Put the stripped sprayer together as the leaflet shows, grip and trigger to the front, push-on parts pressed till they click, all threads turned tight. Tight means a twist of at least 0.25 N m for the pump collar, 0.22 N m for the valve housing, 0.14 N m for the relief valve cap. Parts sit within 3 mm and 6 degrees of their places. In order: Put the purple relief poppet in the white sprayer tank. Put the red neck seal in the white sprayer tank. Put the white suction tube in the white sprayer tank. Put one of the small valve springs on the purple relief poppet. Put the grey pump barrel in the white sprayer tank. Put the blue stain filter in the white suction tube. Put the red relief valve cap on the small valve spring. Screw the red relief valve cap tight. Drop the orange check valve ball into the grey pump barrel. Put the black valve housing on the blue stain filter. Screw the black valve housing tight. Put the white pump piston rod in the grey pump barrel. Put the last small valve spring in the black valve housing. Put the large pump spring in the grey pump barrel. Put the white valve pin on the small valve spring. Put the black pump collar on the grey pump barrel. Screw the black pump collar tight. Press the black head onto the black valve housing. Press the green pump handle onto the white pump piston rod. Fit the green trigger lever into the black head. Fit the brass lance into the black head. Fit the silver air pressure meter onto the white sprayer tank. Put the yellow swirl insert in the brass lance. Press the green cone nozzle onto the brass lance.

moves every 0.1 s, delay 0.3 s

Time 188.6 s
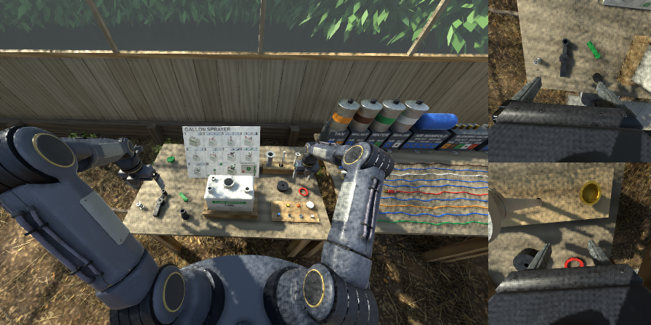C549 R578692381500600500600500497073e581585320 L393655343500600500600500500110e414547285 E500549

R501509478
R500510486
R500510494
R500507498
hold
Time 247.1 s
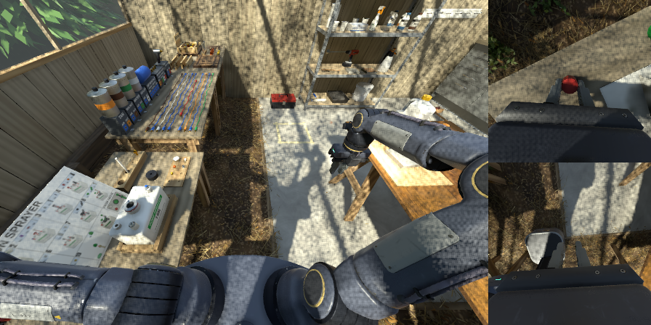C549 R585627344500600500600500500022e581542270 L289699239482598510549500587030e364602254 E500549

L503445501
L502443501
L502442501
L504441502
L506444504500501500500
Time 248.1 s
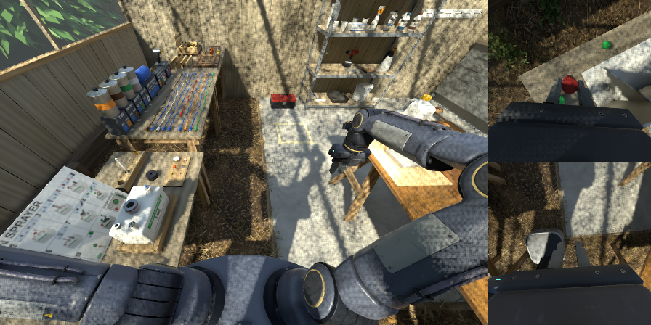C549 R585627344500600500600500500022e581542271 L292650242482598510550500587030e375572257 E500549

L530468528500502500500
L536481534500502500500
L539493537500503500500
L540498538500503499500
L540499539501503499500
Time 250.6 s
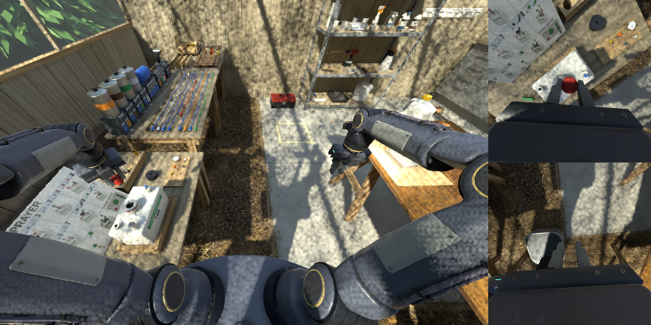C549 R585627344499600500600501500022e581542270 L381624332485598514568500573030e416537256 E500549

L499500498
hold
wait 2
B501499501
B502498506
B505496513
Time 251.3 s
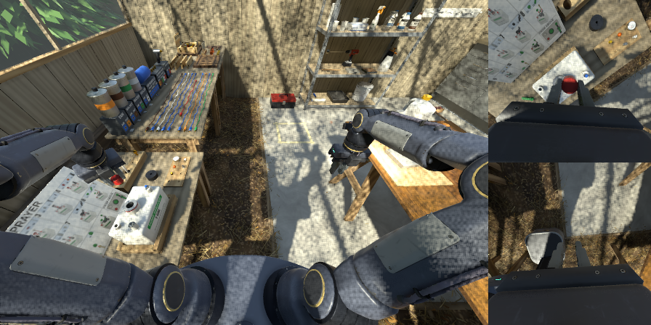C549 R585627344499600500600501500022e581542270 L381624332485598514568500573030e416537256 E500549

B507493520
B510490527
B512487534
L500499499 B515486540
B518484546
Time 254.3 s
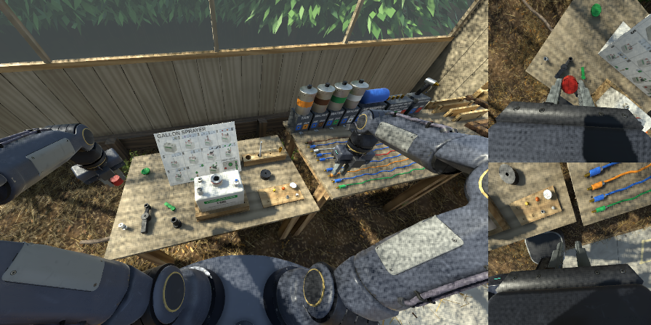C549 R587627341499600500600501500022e583541263 L383624329485598514568500573030e418537251 E500549

B514486539
B512489532
B510491526
B507494519
L500499499 B504496511
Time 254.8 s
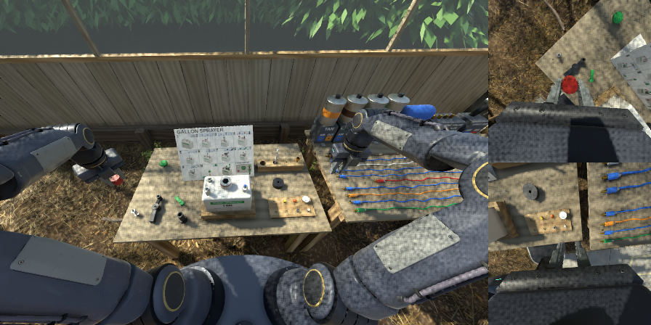C549 R585627344499600500600501500022e581542268 L381624332485598514568500573030e416537256 E500549

B502498505
hold
hold
L522506503500507500500
L545512506500513500500
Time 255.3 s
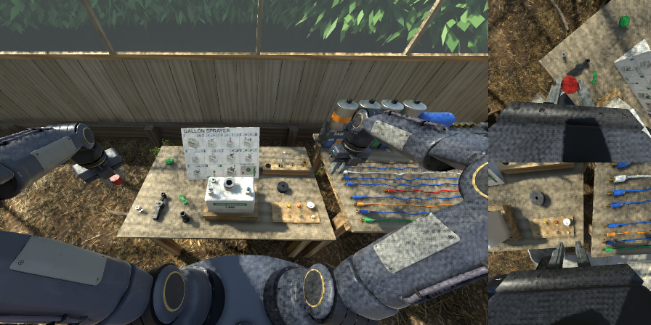C549 R585627344499600500600501500022e581542270 L381624332485598514568500573030e416538256 E500549

L556514507500516500500
L556514507500517500500
L555514507500517499500
L554514507500516499500
L554514507500516500500
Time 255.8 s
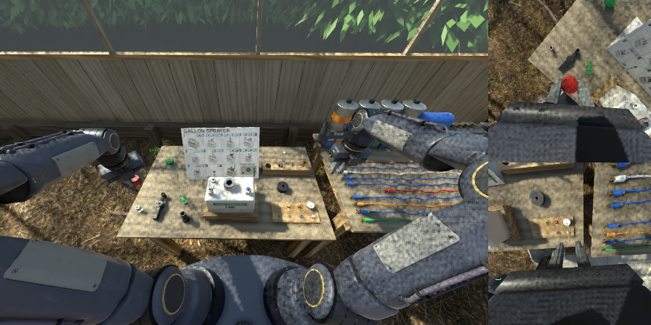C549 R585627344499600500600501500022e581542270 L399629335487598516580500560030e417537255 E500549

L555514507501517500500
L555515507501517499500
L554515507500516499500
L555514507500517500500
L554514506500517500500
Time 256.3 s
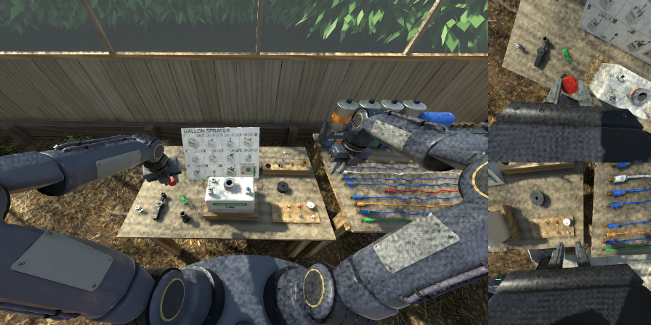C549 R585627344499600500600501500022e581542270 L428637339493598519595500532030e418538262 E500549

L551515506500516499500
L544514505500513499500
L527509503500508500500
L510503501
hold
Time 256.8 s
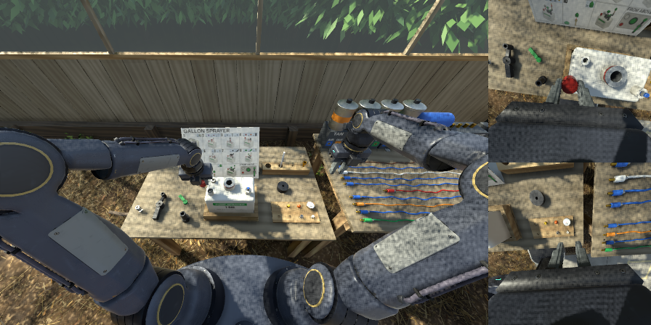C549 R585627344499600500600501500022e581542270 L456645343499598520600500503030e423539276 E500549

L499500499
hold
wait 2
L500501494
L500503488501500499500
L499503485
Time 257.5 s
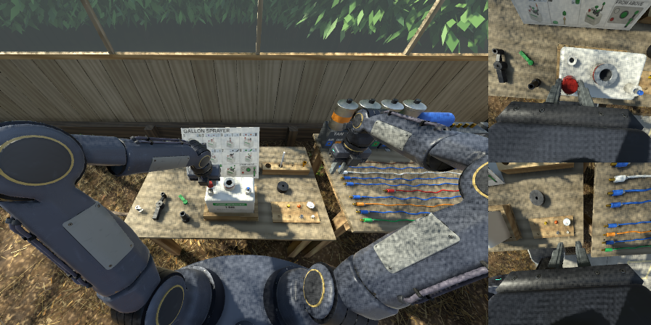C549 R585627344499600500600501500022e581542270 L460647344500598520600500499030e426540281 E500549

L499503486
L499504491
L500504496
L500503499
hold
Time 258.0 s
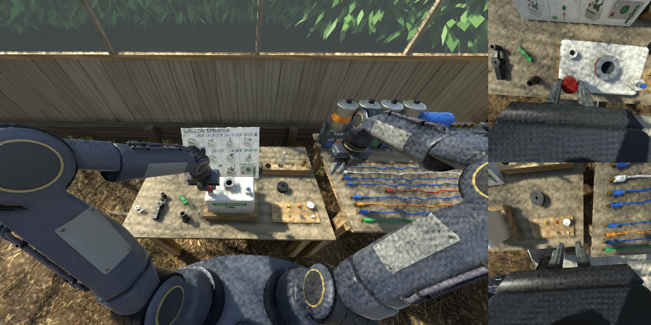C549 R585627344499600500600501500022e581542270 L460648339501598521600499499030e426539278 E500549

hold
L499500499
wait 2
L500501499
L500503499500504500500
L500502499500523500500
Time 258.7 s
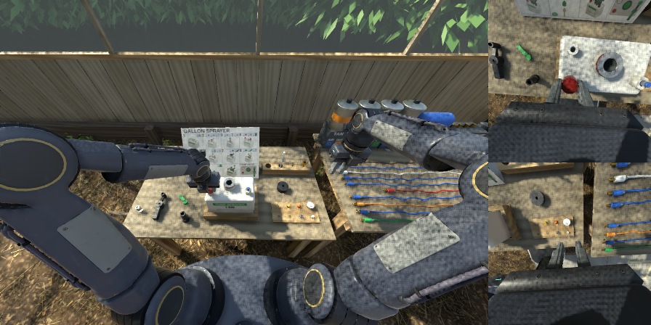C549 R585627344499600500600501500022e581542270 L460650338501598521600500499030e426540279 E500549

L499502499500543500500
L499502499500554500500
L499501499500556500500
L499501499500556500500
L500501499501554500500
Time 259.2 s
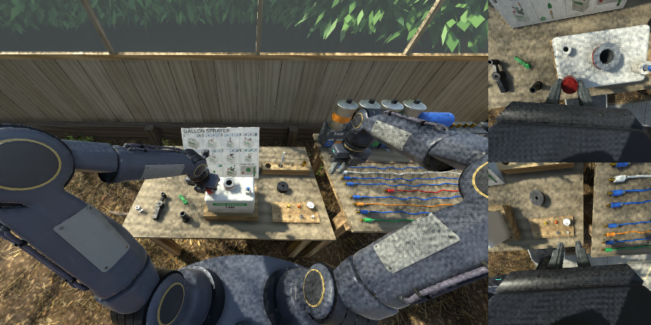C549 R585627344499600500600501500022e581542270 L460650338507598520595500469030e422541279 E500549

L500501499501534500500
L500501500500512500500
hold
hold
L499501499501500500511
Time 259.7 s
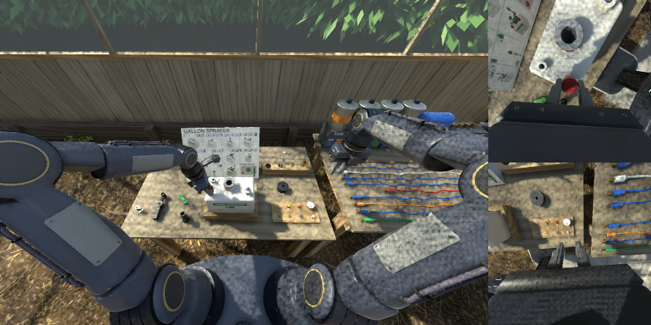C549 R585627344499600500600501500022e581542270 L460651338520598507535500406030e413546282 E500549

hold
hold
hold
hold
hold
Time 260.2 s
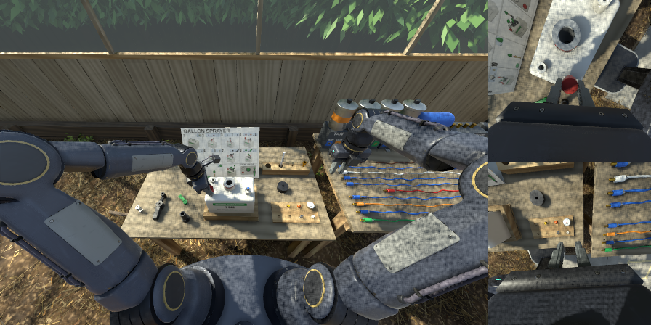C549 R585627344499600500600501500022e581542270 L460651338520598507533500406030e413546282 E500549

L500499500500497500500
L500499500499479501500
L499499501498459502500
L499499500498450503500
L499499500497448502500
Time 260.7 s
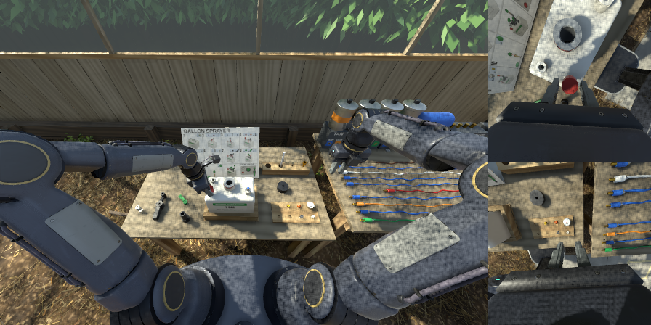C549 R585627344499600500600501500022e581542270 L460651338519598508538500408041e413546282 E500549

L499499500497448501500
L498499500496447501500e516497504
L499499499496447500500
L499500498496448500500
L499499498497447499500
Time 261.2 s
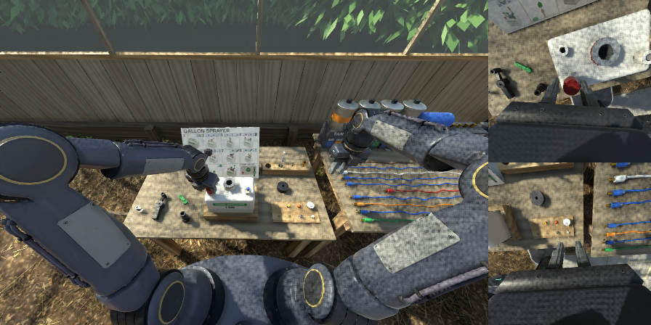C549 R585627344499600500600501500022e581542270 L460651339505599514596499473041e423542281 E500549

L499499498497447498500
L500499498497448497500
L501500498497448497500
L501500499498448497500
L501499498499449497500
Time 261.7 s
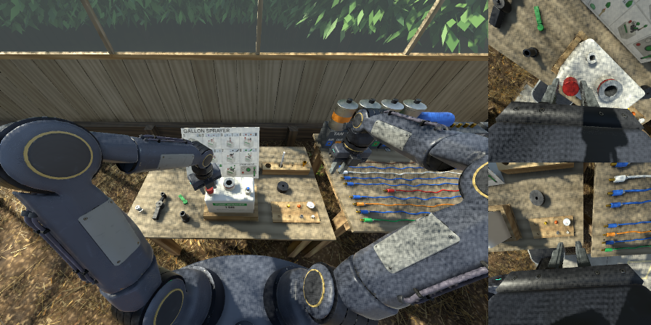C549 R585627344499600500600501500022e581542270 L459650338496600506577499564041e430541283 E500549

L501499499499448496500
L501499499500451496460
L500499499500469498500
L500499499500488499500
hold
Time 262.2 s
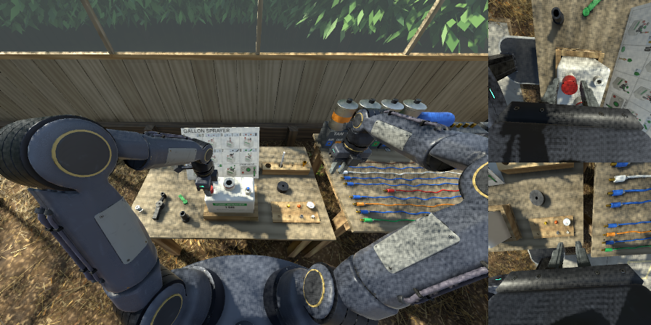C549 R585627344499600500600501500022e581542270 L460650338499600500494500600041e436540284 E500549

hold
hold
L500500499500504500500
L500500499500524500500
L500501499500546500500
L499501499500556500500
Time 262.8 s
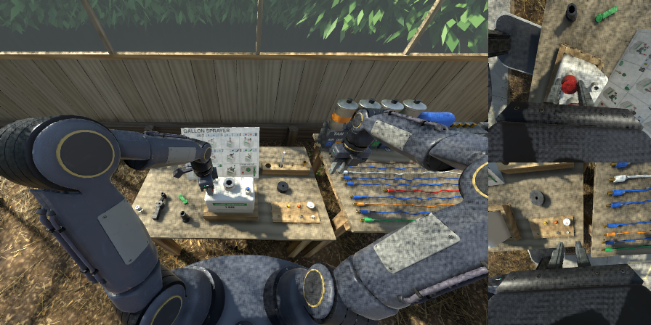C549 R585627344499600500600501500022e581542270 L460650338501600500475500597030e438539283 E500549

L499501499500558500500e484505505
L499501499501559500500
L499501499501559500500
L499501499501560500500
L500501499501560500500
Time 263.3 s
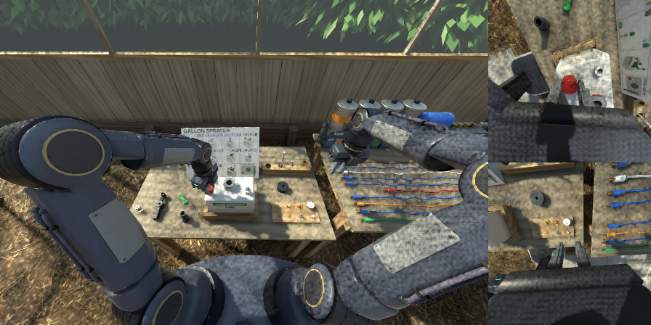C549 R585627344499600500600501500022e581542270 L460650338501600500548500588030e432541285 E500549

L500501499501560500500
L500501499501560500500
L500501499501559500500
L500501499501558500500
L500501499501559500500
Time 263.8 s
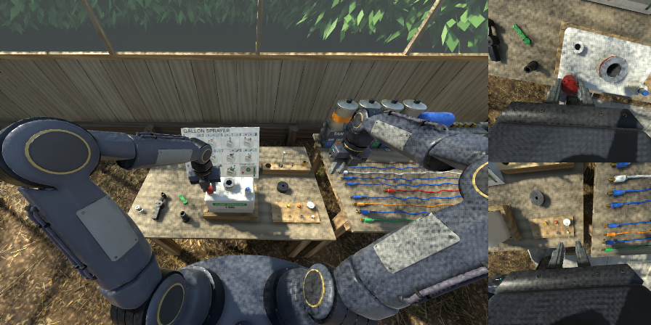C549 R585627344499600500600501500022e581542270 L460650338500600500600500500030e426543287 E500549

L500501499501558500500
L500501499501559500500e485508506
L500501499501559500500
L500501499501560500500
L500501499501559500500
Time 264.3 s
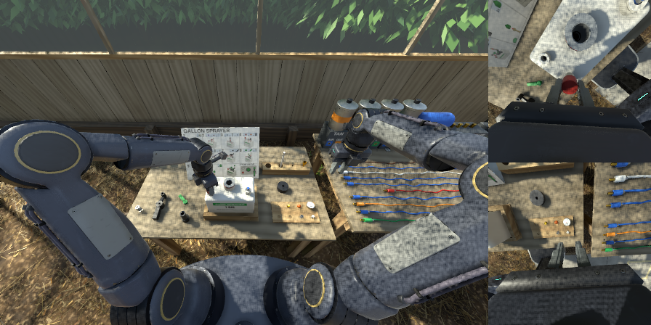C549 R585627344499600500600501500022e581542270 L460651338500600500547500412030e420546288 E500549

L500501499501559499500
L500501499501559499500
L500501499501559500500
L500501499501555500500
L500500499501536499500
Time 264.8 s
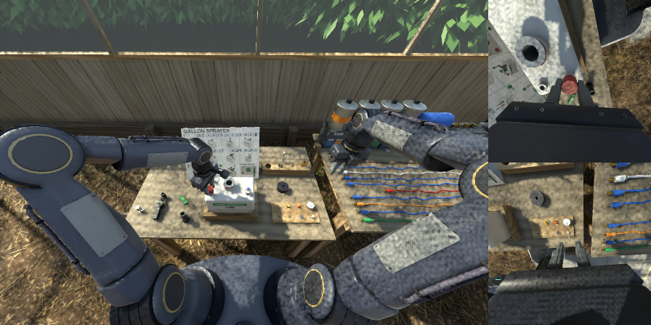C549 R585627344499600500600501500022e581542270 L460651338500600500446500416030e414550291 E500549

hold
hold
hold
L500500499500500499511
hold
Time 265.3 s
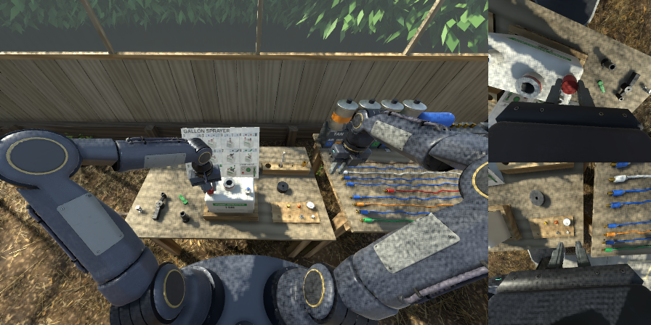C549 R585627344499600500600501500022e581542270 L460651338500600500403500475030e410554292 E500549

hold
hold
L500500499501487500500
L500500499500465500500
L500499499500448500500
L500499500500442500500
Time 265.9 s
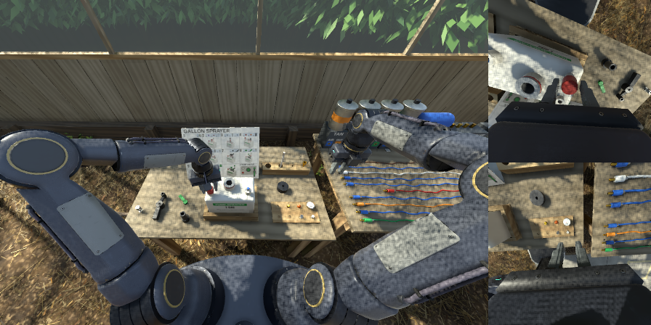C549 R585627344499600500600501500022e581542270 L460651338500600500403500475041e409554292 E500549

L500499499500440500500
L499499499500442499500
L499499499500442499500
L499500499500441500500e509495498
L500499499500442500500
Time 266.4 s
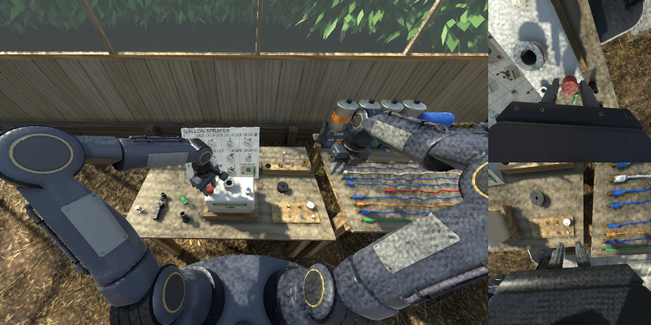C549 R585627344499600500600501500022e581542270 L460651338500600500457500410041e415549290 E500549

L500499499499440500500
L500499499499442500500
L500500499500442500500
L500500499500443500500
L500499499500441499500
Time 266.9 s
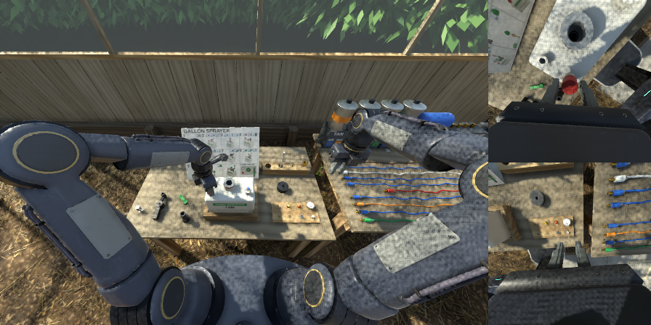C549 R585627344499600500600501500022e581542270 L460651338500600500559500419041e420546288 E500549

L499499499500441499500
L499499499500441500500
L500499499500442500500
L500500499500443500500
L500500499500442500500
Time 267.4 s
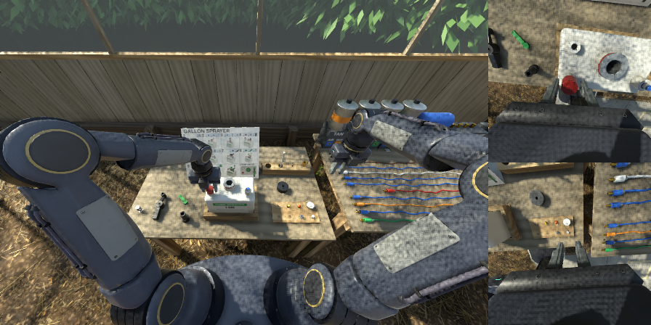C549 R585627344499600500600501500022e581542270 L460651338501600500599499513041e427543286 E500549

L499500499500441500500
L499499499500442499500e510498498
L499499499500441499500
L500499499500454500460
L500499499500476500500
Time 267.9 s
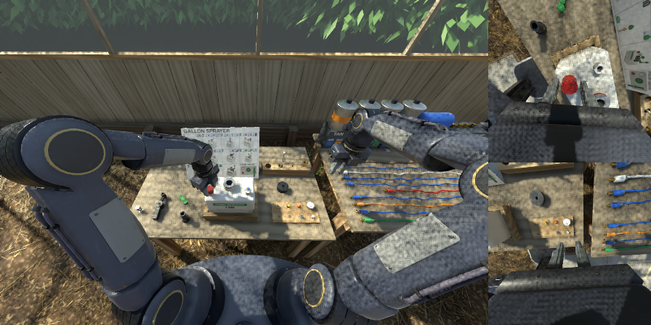C549 R585627344499600500600501500022e581542270 L460651338500600500538500593041e434541285 E500549

hold
hold
hold
L500500499
L500500499500513500500
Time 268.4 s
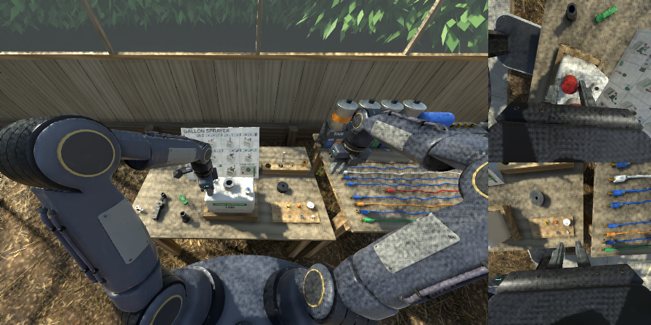C549 R585627344499600500600501500022e581542270 L460651338501600500475500597031e437540284 E500549

L500501499500536500500
L500501499500552500500
L500501499500558500500
L500501499500559500500
L499501499501559500500
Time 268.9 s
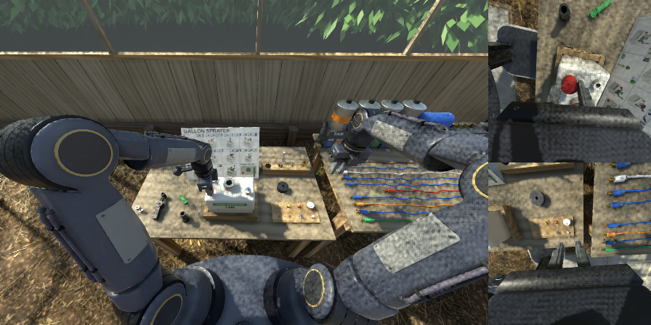C549 R585627344499600500600501500022e581542270 L460651338500600500498500600030e436540284 E500549

L499501499501559500500
L500501499501559500500
L500501499501560500500
L500501499501561500500
L500501499501560500500e485507505
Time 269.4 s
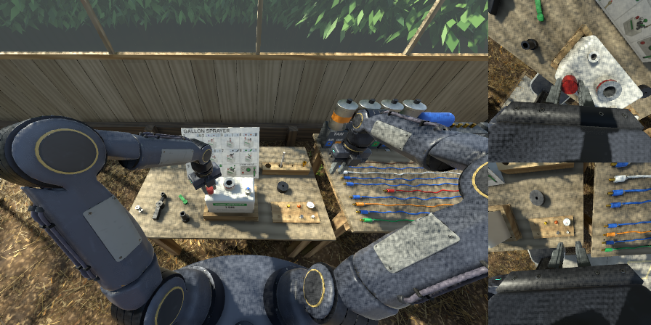C549 R585627344499600500600501500022e581542270 L460651338501600500586499552030e429542286 E500549

L500501499501559500500
L500501499501559500500
L500501499501560500500
L500501499501560500500
L500501499501559500500
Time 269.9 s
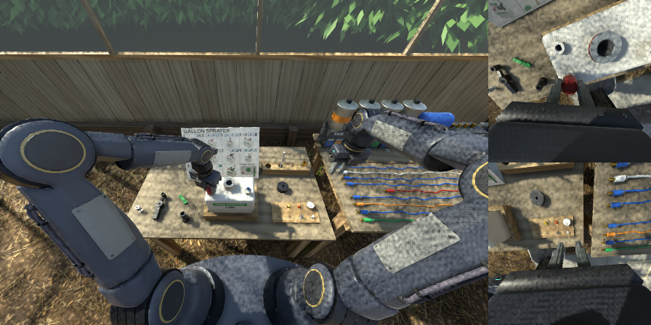C549 R585627344499600500600501500022e581542270 L460651338500600500586500449030e423545288 E500549

L500501499501559500500
L500501499501559500500
L500501499501558500500
L500501499501560499500
L500501499501559499500
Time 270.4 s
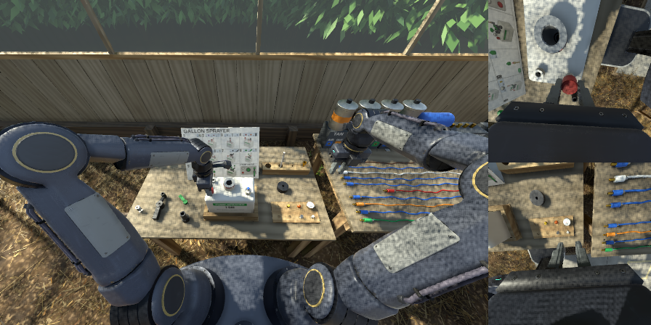C549 R585627344499600500600501500022e581542270 L460651338500600500495500400030e417548290 E500549

L500501499501559499500e485512505
L500501499501546499500
L500500499501523499500
L500500499501507499500
hold
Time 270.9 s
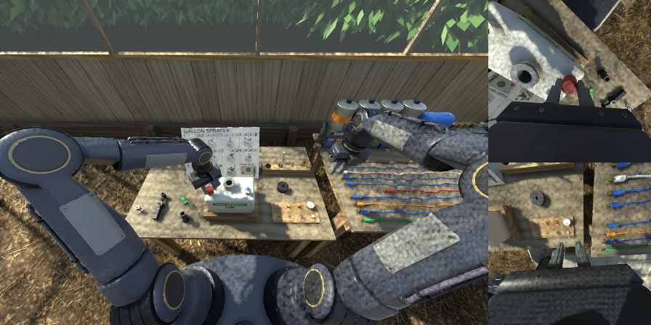C549 R585627344499600500600501500022e581542270 L460652338500600500410500456030e411553292 E500549

hold
L500500499501500499511
hold
hold
hold
